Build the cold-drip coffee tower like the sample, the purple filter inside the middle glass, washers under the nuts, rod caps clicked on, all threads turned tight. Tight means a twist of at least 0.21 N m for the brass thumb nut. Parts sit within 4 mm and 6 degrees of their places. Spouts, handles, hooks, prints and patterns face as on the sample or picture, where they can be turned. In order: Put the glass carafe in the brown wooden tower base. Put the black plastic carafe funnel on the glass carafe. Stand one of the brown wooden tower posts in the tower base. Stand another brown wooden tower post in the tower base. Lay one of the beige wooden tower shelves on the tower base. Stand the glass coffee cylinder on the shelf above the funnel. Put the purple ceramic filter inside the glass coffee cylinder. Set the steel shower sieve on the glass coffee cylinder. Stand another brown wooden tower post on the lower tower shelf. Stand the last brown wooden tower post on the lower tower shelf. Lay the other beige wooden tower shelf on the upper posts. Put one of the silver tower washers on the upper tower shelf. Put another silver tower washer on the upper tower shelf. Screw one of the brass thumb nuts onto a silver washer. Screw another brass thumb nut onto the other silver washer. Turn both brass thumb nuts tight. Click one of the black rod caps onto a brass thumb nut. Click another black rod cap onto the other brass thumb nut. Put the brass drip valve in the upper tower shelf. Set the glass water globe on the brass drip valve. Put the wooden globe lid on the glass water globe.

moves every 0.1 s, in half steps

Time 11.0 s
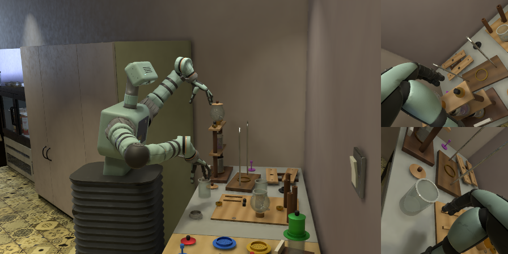C511 R506641679500600500576500565074t513496605i517580607m503584605e447591603 L511562748491599506400491498081t513510603i518411604m503410605e488527819

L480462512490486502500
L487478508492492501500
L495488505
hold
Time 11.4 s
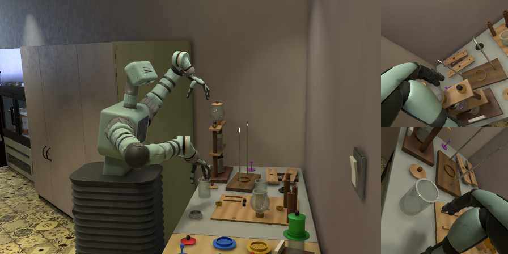C511 R506641679500600500576500565074t513496605i517580607m503584605e447591603 L508557749489599499401489491081t513510603i518411604m503410605e484525821

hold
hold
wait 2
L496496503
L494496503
